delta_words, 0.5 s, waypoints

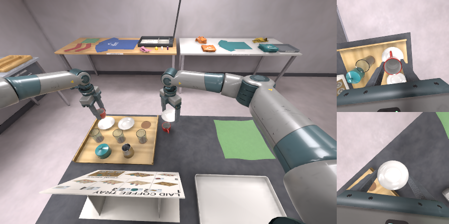R 8 561 514, 1 100 0, 64 -1 -77, 108. L -425 568 532, 0 100 0, 3 0 100, 56. Base. Camera 681, 0 72 69, 100 0 0

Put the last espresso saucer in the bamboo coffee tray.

R left 153 down 21 away 9 cw 1 close 6 L right 0 close 5 B500500500
